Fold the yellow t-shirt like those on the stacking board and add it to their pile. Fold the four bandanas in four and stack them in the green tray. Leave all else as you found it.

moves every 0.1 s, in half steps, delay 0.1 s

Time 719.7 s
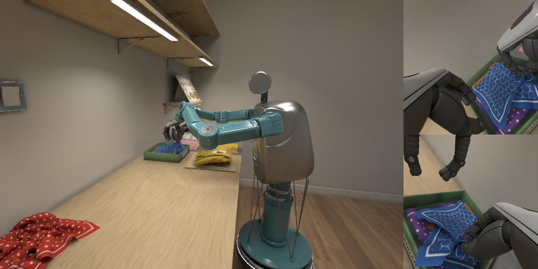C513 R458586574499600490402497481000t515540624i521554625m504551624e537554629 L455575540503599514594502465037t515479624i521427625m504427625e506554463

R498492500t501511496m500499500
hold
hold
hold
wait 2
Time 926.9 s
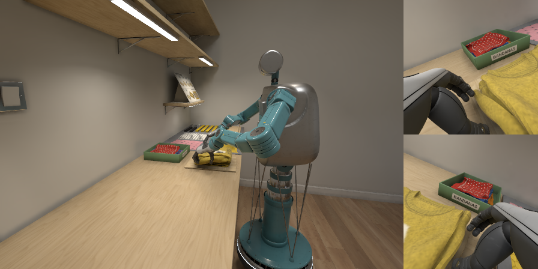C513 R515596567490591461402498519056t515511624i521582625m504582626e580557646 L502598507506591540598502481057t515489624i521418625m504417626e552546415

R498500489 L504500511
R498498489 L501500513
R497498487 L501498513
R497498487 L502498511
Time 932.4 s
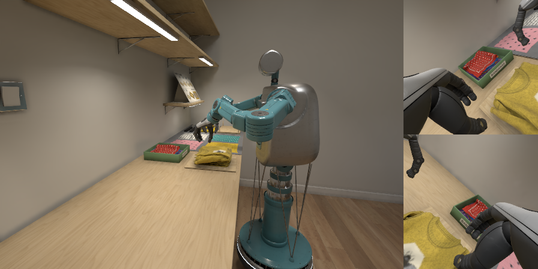C513 R512567558500598479400499493043t515517624i521575625m504575625e558541637 L502567502507597523589504455037t515480624i521429625m504428626e547531412

R490504465503466507500i500501500e488492489 L490504483502532511500t500499500i500501500m500501500
R490504465503466507500m500501500 L491504487502532511500t500496499i500503499m500503499
R488504464503468507500m500501500 L492506490502532511500t500501500i500498500m500500501
R490506465505468505500 L494508492504532511500m500499500
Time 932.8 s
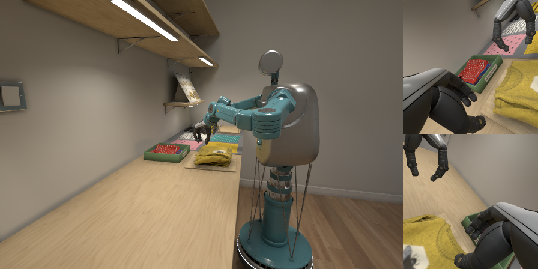C513 R510568549501598482406495467041t515519624i521575625m504575625e555540635 L500568499504597523574513434028t516475624i521432625m504431625e552528409

R489506469504468507500t500501500 L496508493504532509500t500500501i500500501m500501501
R491508469500468508500t500505500i500497500m500499500 L497508497508530510500t500498500i500501500m500501499
R491510469498470508500t500501500i500499500 L498508500509530513500t500499500i500501500m500502500
R493510470500470508500 L498510500511528513500i500501500
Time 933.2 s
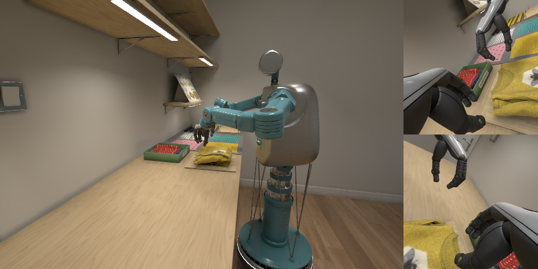C513 R507569543500599484416491446039t515521624i521574625m504575625e552540631 L499569498502596527556521420028t516474624i521432625m504431625e554528408

R493512470500470508500 L496512499513528513500
R492514471500470510500 L496514501513528513500
R492518471498470510500 L496516501513530513500
R492518471498470510500 L494518501511530513500
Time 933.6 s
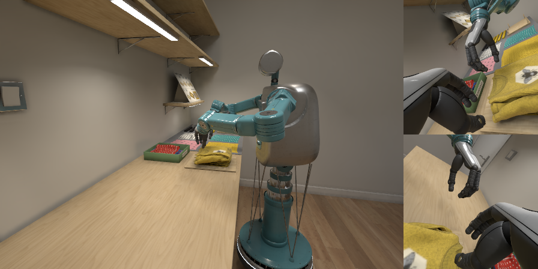C513 R506572536496599484431486429039t515520624i521574625m504574625e551541628 L498572498500594535537533413027t516474624i521432625m504432625e554530408

R492520471498470508500 L494520501511528513500
R494522474500470508500 L493520503513528513500
R494522474500470510500 L493520503514528511500e485530519
R495520478500472508500 L493518503512526511500
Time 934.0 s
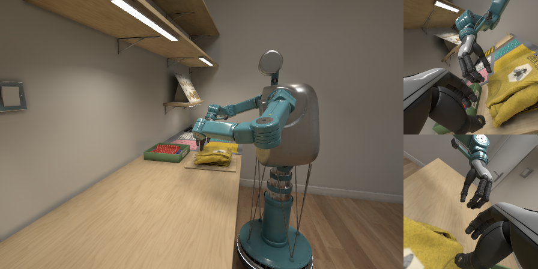C513 R504576530494598482449482416039t515520624i521574625m504574625e549542625 L497576499500590544515544411027t516474624i521432625m504432625e553536411

R496518481499476506500 L493514503510522511500
R497514487499484504500 L495512503506516508500
R498510491499490504500 L498508501503510505500
R499504496 L500506500501506502500
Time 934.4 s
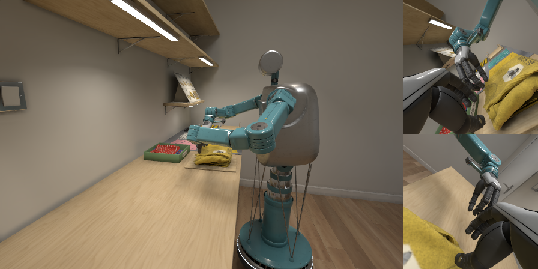C513 R503580527493598481463479409039t515520624i521574625m504574625e548543621 L495578500501587550500550413027t516474624i521432625m504432625e550542415

R500502498500498500500 L500502500
R500500500
hold
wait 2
Rt500502500i500498500m500498500
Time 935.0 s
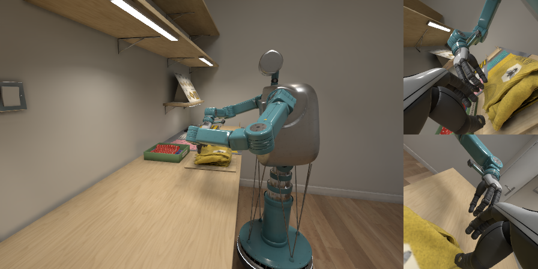C513 R503580526493598480465479409039t515520624i521574625m504574625e548543621 L495579500501587550498550414027t516474624i521432625m504432625e549543415

R496500499502504500500t500503500m500499500
R492500498502506499500t500502500m500499500e495490497
R490500498502510499500t500503500i500498500m500499500
R488500499503512497500t501508498i500495499m500497499
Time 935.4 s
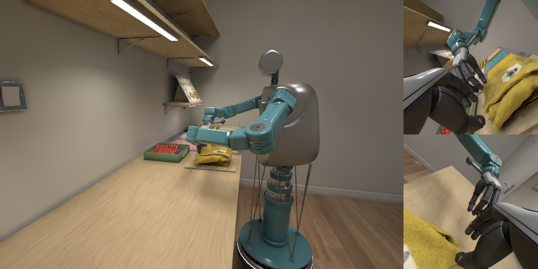C513 R502580526493598482462480410036t515522624i521572625m504573625e548543620 L495579500501587550498550413027t516474624i521432625m504432625e549543415

R490502498503512497500t500499500i500500501m500499500
R488502497505512497500t500498500i500501500
R488502497505512497500
R488502499505514497500
